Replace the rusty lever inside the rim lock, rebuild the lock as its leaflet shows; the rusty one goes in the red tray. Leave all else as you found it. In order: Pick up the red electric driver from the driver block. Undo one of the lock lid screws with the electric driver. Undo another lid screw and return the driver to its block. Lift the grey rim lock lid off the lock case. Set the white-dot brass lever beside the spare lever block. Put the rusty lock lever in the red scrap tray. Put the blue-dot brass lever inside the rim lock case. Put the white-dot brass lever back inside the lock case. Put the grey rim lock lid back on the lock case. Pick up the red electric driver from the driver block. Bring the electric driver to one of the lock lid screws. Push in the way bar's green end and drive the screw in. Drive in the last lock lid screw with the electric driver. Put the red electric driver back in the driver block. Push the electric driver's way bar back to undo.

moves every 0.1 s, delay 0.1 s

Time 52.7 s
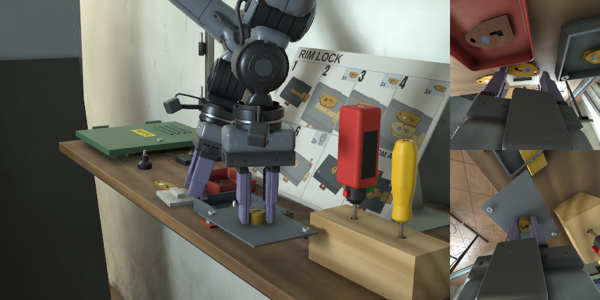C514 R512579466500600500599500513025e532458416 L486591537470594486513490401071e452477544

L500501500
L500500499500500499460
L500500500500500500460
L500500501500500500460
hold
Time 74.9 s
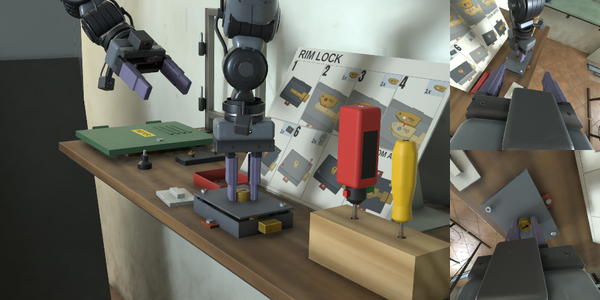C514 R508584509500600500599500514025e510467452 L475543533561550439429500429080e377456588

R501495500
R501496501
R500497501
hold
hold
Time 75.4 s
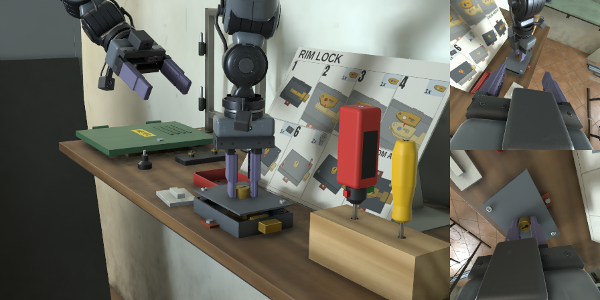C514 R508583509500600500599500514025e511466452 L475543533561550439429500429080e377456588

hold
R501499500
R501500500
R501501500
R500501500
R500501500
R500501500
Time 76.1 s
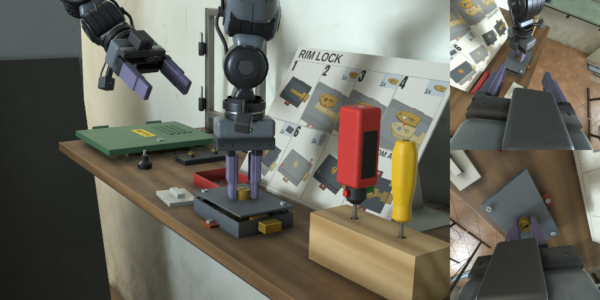C514 R508584509500600500599500514025e510467452 L475543533561550439429500429080e377456588

hold
hold
R500499501
hold
hold
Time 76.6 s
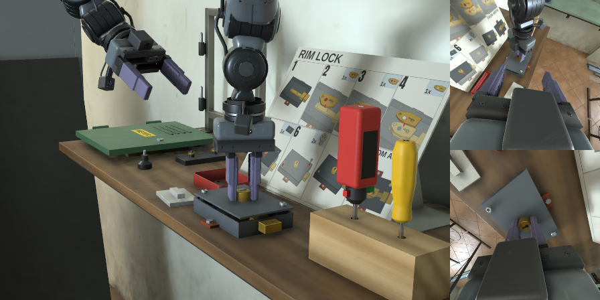C514 R508584509500600500599500514025e510467452 L475543533561550439429500429080e377456588

hold
hold
hold
R501497500
R501496500
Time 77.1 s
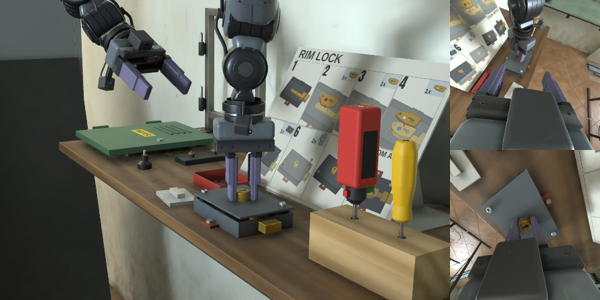C514 R508584509500600500599500514025e510467452 L475543533561550439429500429080e377456588

R500495500
R500495500
hold
hold
hold
R499499502501500501500
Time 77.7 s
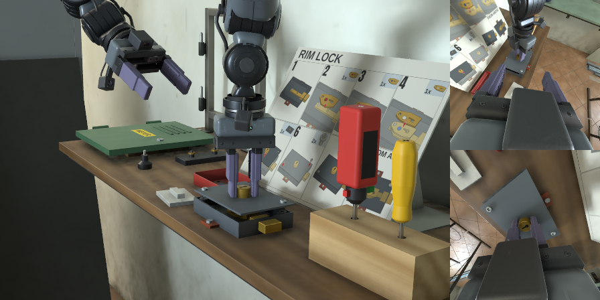C514 R508583509500600500599500514025e511466451 L475543533561550439429500429080e377456588

R499499502501500502500
R500499501
hold
hold
R501499500500501500500
R501500500
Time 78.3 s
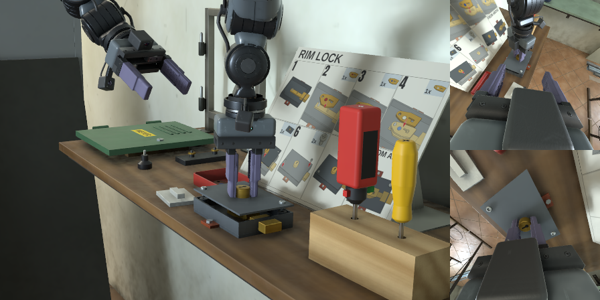C514 R508583509498600501599502514025e511466451 L475543533561550439429500429080e377456588

R500501500
R500501501
R500500501
hold
R500499500
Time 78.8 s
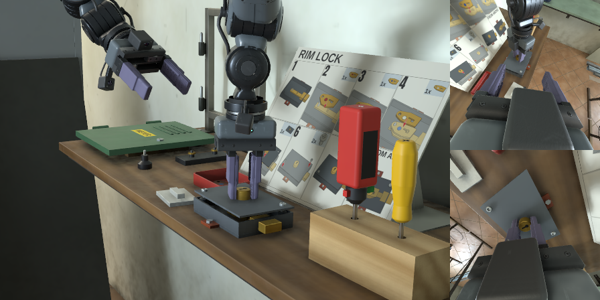C514 R508584509498600501599502513025e510467452 L475543533561550439429500429080e377456588

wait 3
R499499500
hold
hold
R501500501
R501500501500500499500
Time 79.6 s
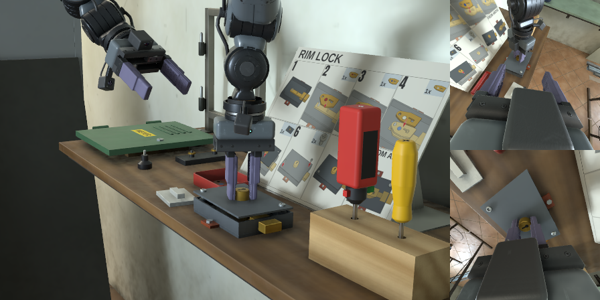C514 R508584509498600501599502513025e510467452 L476543533561550439429500429080e377456588

hold
hold
hold
hold
R500500500499500499500
R500502500
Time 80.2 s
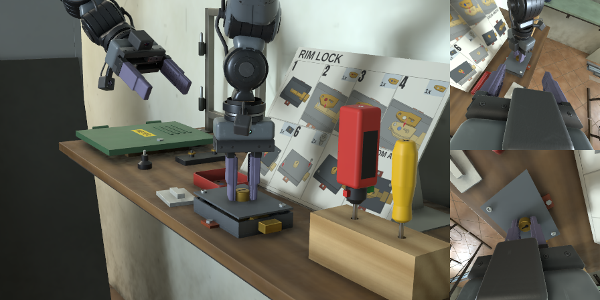C514 R508585509500600500599500513025e509468452 L476543533561550439429500429080e377456588

R499503501
R500503501500500499519
R501502500
hold
hold
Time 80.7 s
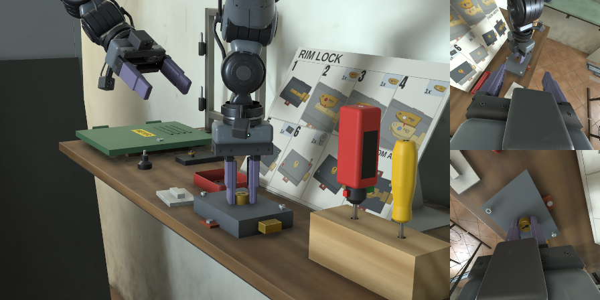C514 R508586509500600500599500513025e508468453 L475543534561550439429500429080e377456588

hold
hold
hold
hold
R500491500
R500481499e515485496
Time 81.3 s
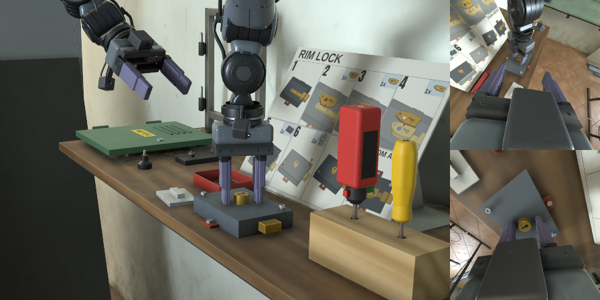C514 R507585509501600500599499513044e509468452 L475543533561550439429500429080e377456588

R505472495500499501500
R508467488500497501540
R514463479500495500540
R519460472500493500540
R522461468500491501540e531466467
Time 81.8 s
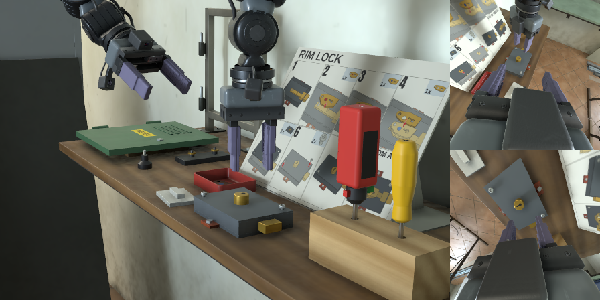C514 R514566501501600500598499520045e525454441 L475543534561550439429500429080e377456588

R523463466500491501540
R523464465499491501534
R524465465499492500500
R524466465500492500500
R524467464500492501500
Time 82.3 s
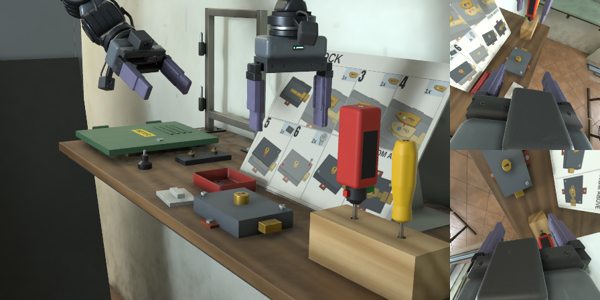C514 R527545481500600501593499537094e537437419 L476543534561550439429500429080e376456588

R525468463499491501500e508472462
R525469463499490500500e505470463
R524475465500491500500
R521484469500493500500
R514497479499495500500
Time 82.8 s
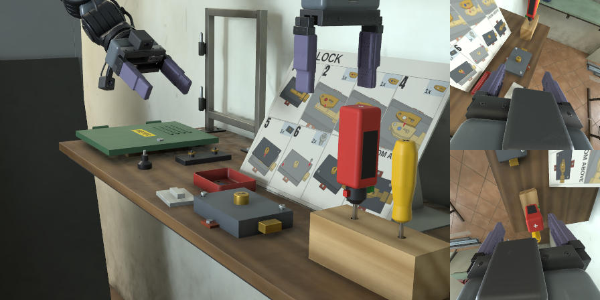C514 R540531462500600500586500551094e539424398 L476543533561550439429500429080e377456588

R507506490500497500500
R503506497
hold
hold
hold
R503510502
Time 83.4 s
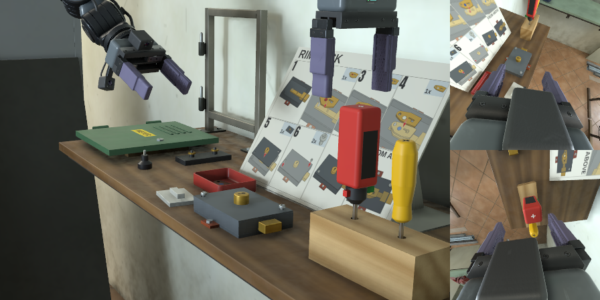C514 R542532459500600501584500554094e539425396 L476543533561550439429500429080e377456588

R506520504499499500476
R507531505
R508538505
R505537502e499519514
R502528501
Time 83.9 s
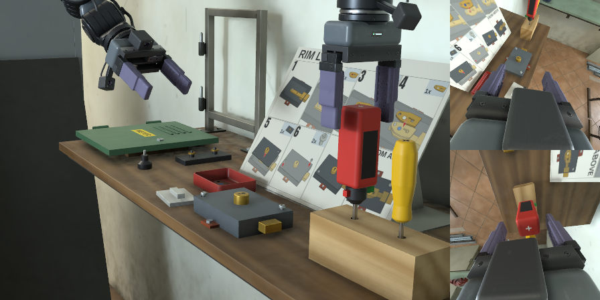C514 R545548461500600499584501554071e539434404 L476543533561550439429500429080e376456588

R501517501
R500510500
hold
R500501500
R500500500500500500460
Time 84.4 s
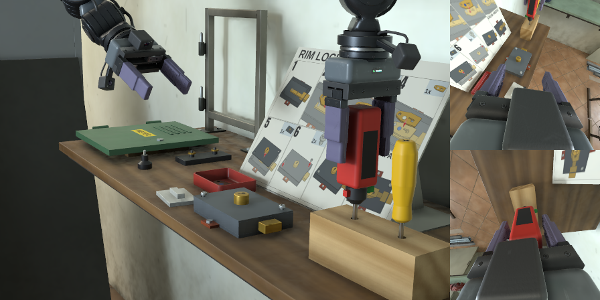C514 R545555461500600500584500555070e538437405 L476543533561550439429500429080e376456588

R500500500500500500460
R500500500500500500460
hold
R500500500500500500460
R500500500500500500460
R500500500500500500490
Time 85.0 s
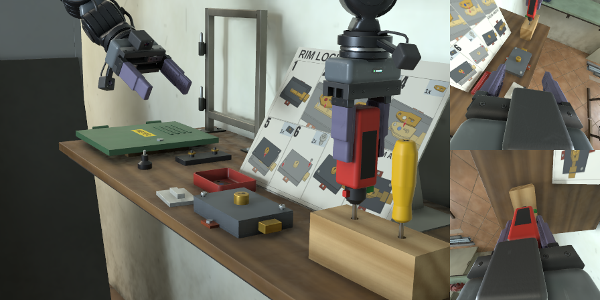C514 R545555461500600500584500555046e538437405 L476543533561550439429500429080e376456588

R500500500500500500490
R500500500500500500490
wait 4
R500494500
R500486500
R500474500
R500463500
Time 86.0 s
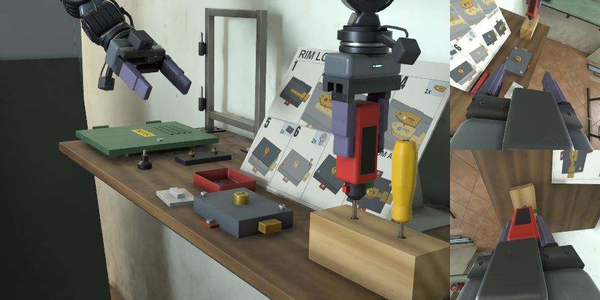C514 R545551461500600500584500555046e539434403 L475543533561550439429500429080e376456588

R500458500
R497461503e501475494
R484476518500499500500
R469491534500497500500
R460501541500495501500
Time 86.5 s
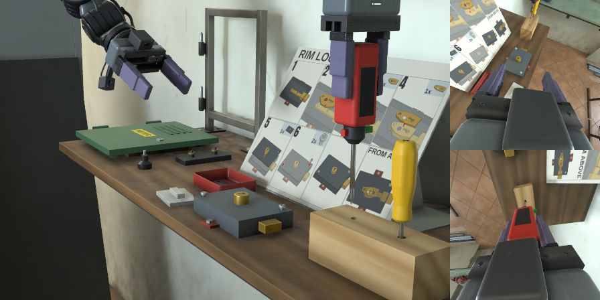C514 R541533467500600500583500555046e539426406 L476543533561550439429500429080e377456588

R460503542500495500500
R460504543500495500500e492505547
R459504543501495500500
R460505543501495500500
R460506541500495500500 L501501499
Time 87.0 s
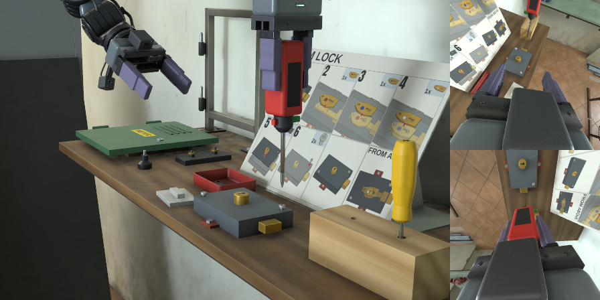C514 R518536490500600500577500563046e534430431 L476543534561550439429500429080e377456588

R460505542500495500500 L505504496
R461506542500495500500e475508547 L510508490
R464507538500495500500e474507542 L518514482
R468507532501496500500e476509534 L524519477500499500500
R478507523e481508524 L527520474
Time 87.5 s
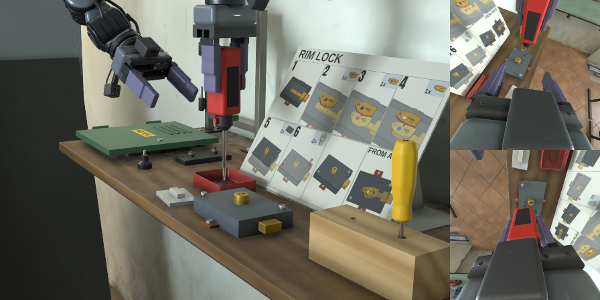C514 R496540512500600500571500570046e521436455 L481548528561550439429500429080e384464586

R488507514 L524520475
R495503506 L519515482500500500500
L512510489
L505504495
hold
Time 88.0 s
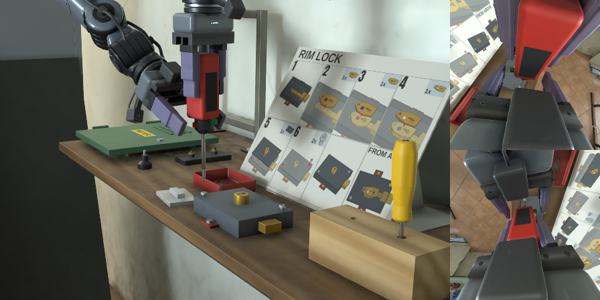C514 R491542518500600500570500571046e517438458 L492556517562550439430500429080e393473581

hold
hold
L496500496
L493500493
L492501492
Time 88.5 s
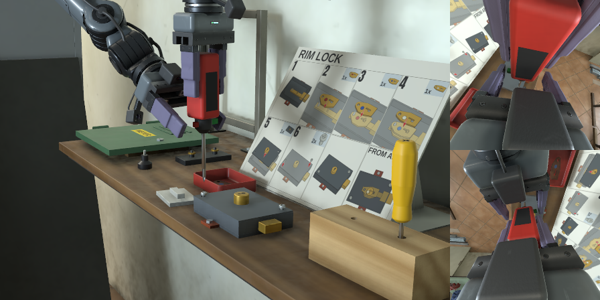C514 R491542518500600500570500571046e517438458 L490556516562550439430500429080e392473581

L494500494
L496500495
L499500499
R501499501500500500500 L503500502
L506500505
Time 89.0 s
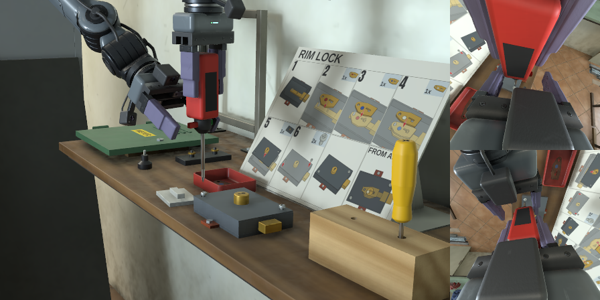C514 R491542518500600500570500571046e517438458 L489556515562550439430500429080e391473581

L505499505
hold
hold
hold
L496496505
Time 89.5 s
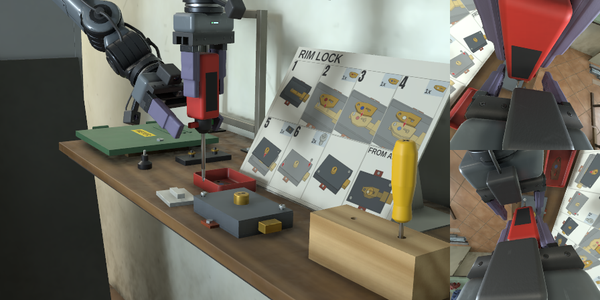C514 R491542518500600500570500571046e517438458 L490556516562550439430500429080e392473581

R500500500 L490492511
R500504501 L482486519
R500507501 L476481524e478474513
R499508501 L476479528
R500507500 L480480528
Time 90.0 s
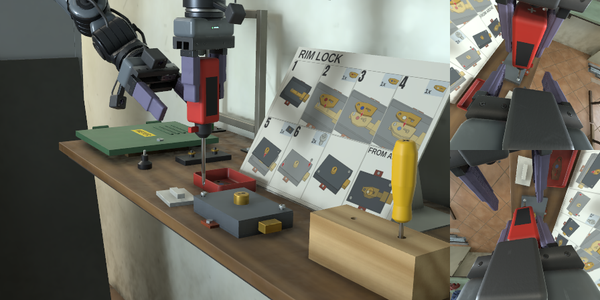C514 R491545518500600500570500571046e516440459 L480548527562550440430500429080e382462586

R501505499 L485485521
R501504500 L491491514
R500503500 L497495506
R500503500
R500504500
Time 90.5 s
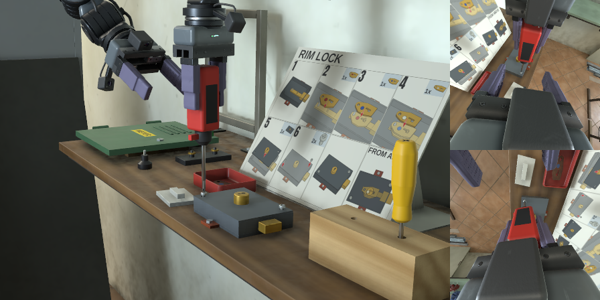C514 R492547518500600500570500571046e516441459 L476543533562550439430500429080e376456588

R500506500
hold
hold
L499500500
hold
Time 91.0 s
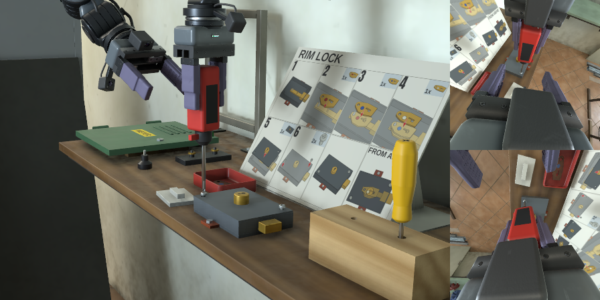C514 R492547518500600499570501571046e515441460 L476543533562550439430500429080e377456588

hold
hold
hold
R500505499
hold
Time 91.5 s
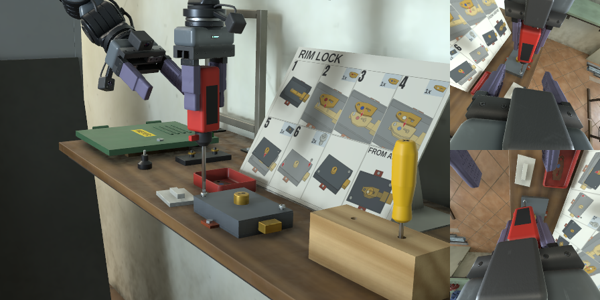C514 R492548518500600499570501571046e516441459 L476543533562550439430500429080e376456588

hold
R499506499
hold
hold
hold
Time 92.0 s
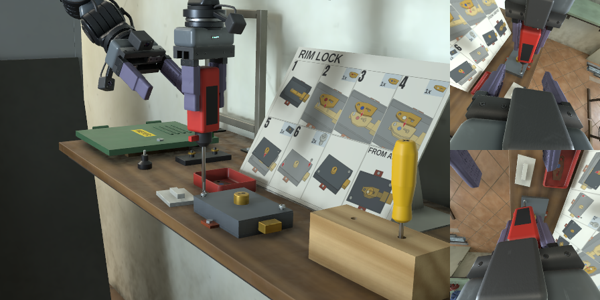C514 R492548518500600499570501571046e516442459 L476543533562550439430500429080e376456588

hold
hold
hold
hold
R500505500
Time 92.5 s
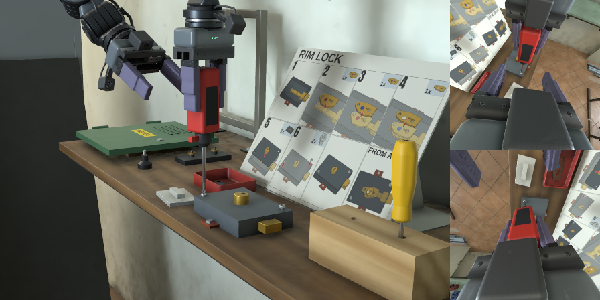C514 R492548518500600500570500571046e515442459 L476543533562550439430500429080e376456588

hold
R499505499
R499505499
hold
hold
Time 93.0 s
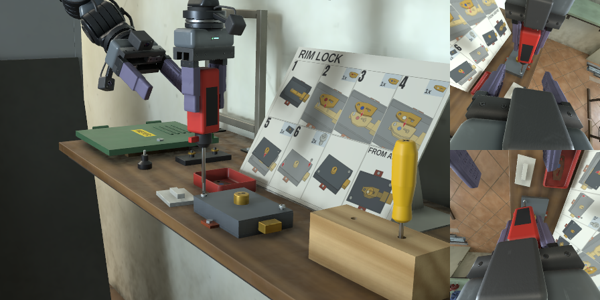C514 R492548518500600499570501571046e515442460 L476543533562550439430500429080e376456588

hold
R500505499
hold
hold
hold
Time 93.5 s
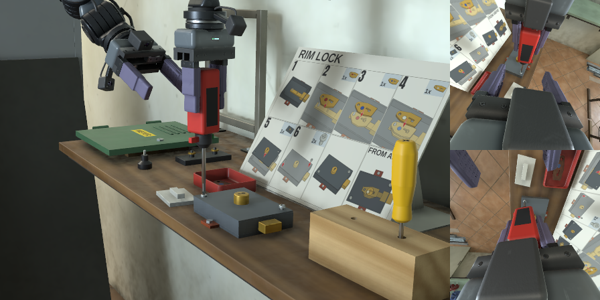C514 R492549518500600500570501571046e515442459 L476543533562550439430500429080e376456588

R499505500
hold
R499505499
hold
hold
R499504499501501500500
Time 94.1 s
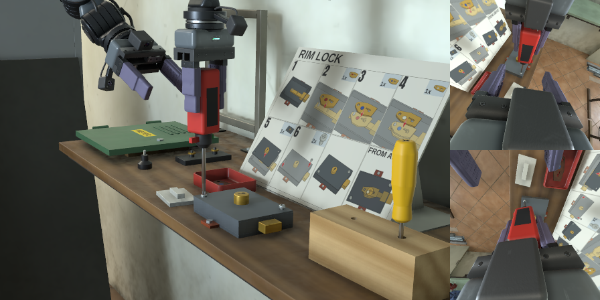C514 R492549518500600499569501573046e515442460 L476543533562550439430500429080e376456588

R499502499
R500500500500500500500
R500499500500499500500
R500496500
R500493500
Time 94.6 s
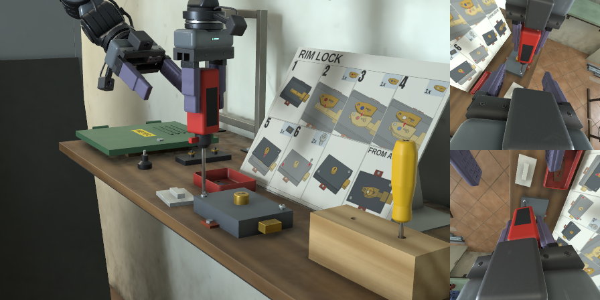C514 R491548518500600500568500573046e516442459 L475543533562550439430500429080e376456588

R500490500
R502489499
R513489494
R525490487
R539493480500501500500e520489477
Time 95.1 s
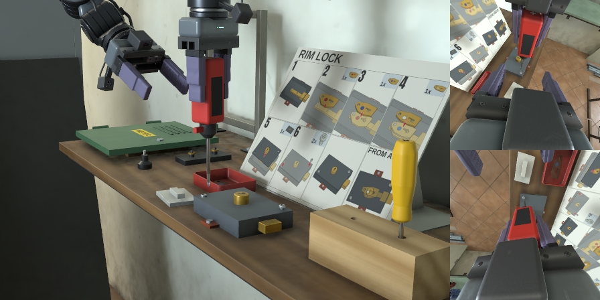C514 R497543515500600500568500573046e520438455 L475543533562550439430500429080e376456588

R547496476500502500500e522490471
R550498475e520491471
R546500476500501500500e517494472
R535504482500501500500e511499480
R523508488e505501490
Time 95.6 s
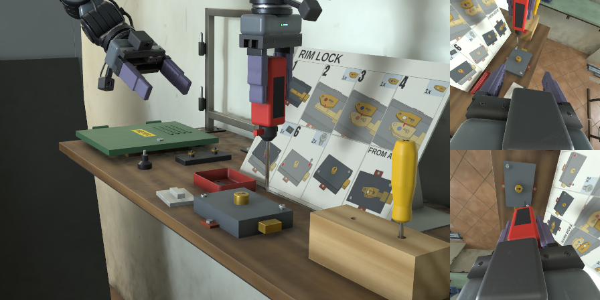C514 R521543502500600500570500571046e530434441 L476543533562550439430500429080e376456588

R511507495
R504507498
R500506500
R499504501
R500503501
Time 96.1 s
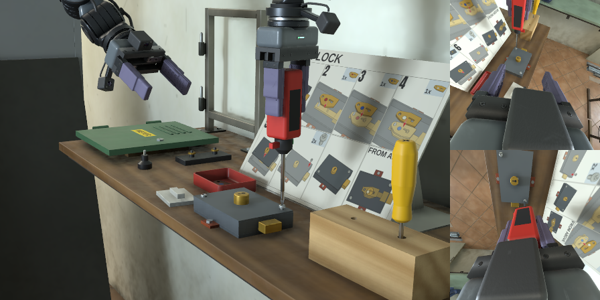C514 R524547501500600500570500571046e530436440 L475543533562550439430500429080e377456588

R500503500
R500504500
R500506500
hold
hold
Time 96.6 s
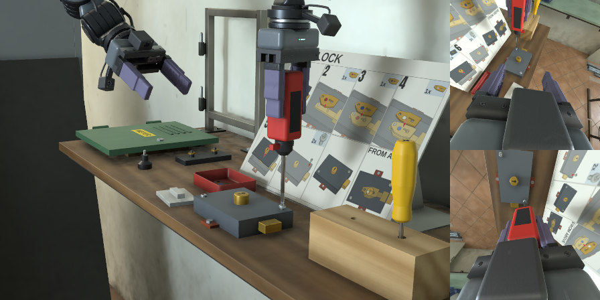C514 R524547501499600499570501572046e529437441 L476543533562550439430500429080e377456588

hold
hold
hold
hold
hold
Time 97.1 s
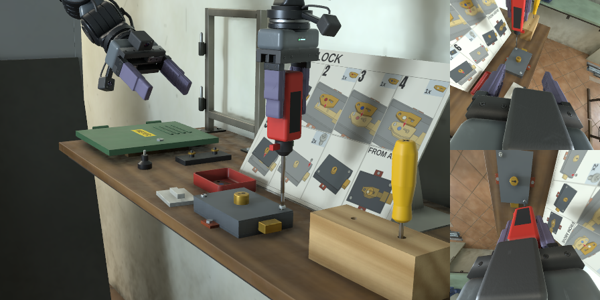C514 R524548501499600499570501572046e529437441 L476543533562550439430500429080e377456588

hold
hold
R499505499
hold
hold
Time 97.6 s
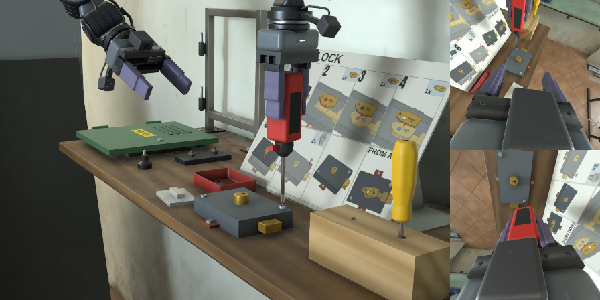C514 R524548501499600499570501572046e529437441 L476543533562550439430500429080e377456588

hold
R500505500
hold
R499505499
R499505499
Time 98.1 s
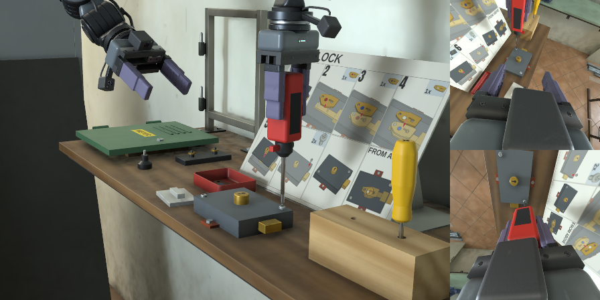C514 R524548501499600499570501572046e529437441 L476543533562550439430500429080e377456588

hold
hold
hold
hold
R499505500
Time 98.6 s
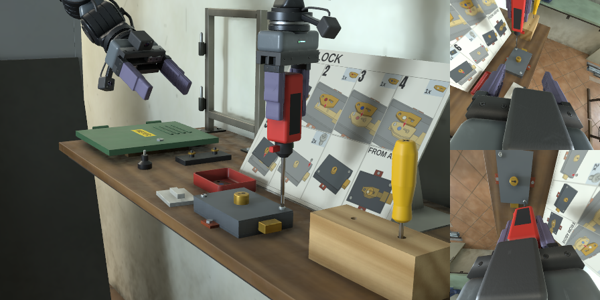C514 R524548501499600499570501572046e529437441 L476543533562550439430500429080e377456588

hold
R499505499
hold
hold
hold
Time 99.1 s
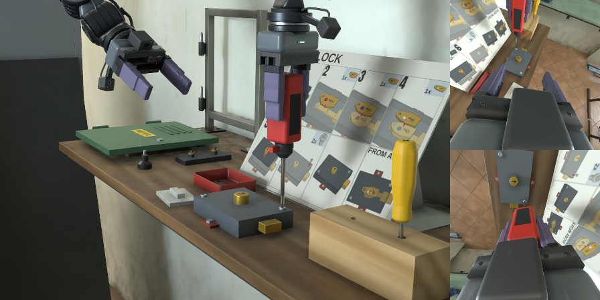C514 R524549501499600499570501572046e529437441 L476543533562550439430500429080e377456588

R500505500
hold
R499505499
R499505499
hold
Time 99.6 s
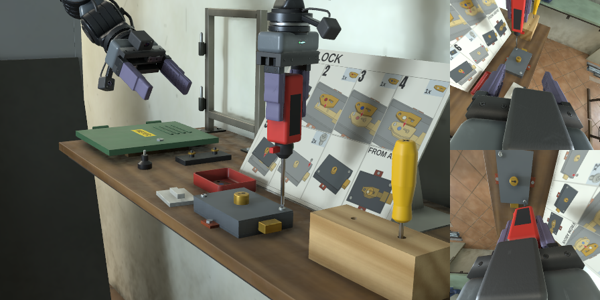C514 R524549501499600499569501572046e529437441 L476543533562550439430500429080e377456588

hold
hold
hold
R499504499 L508501495
R499502499501501499500 L519502489
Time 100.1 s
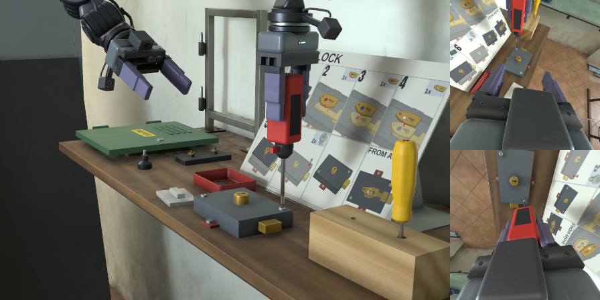C514 R524549501499600499569501573046e529437441 L477543533562550439430500429080e378457588

R499500499501500499500 L533502482
R500498500 L542503476
R500496500500500500500 L550504472
R501493500 L553505470
R501489500 L553508468e549523483
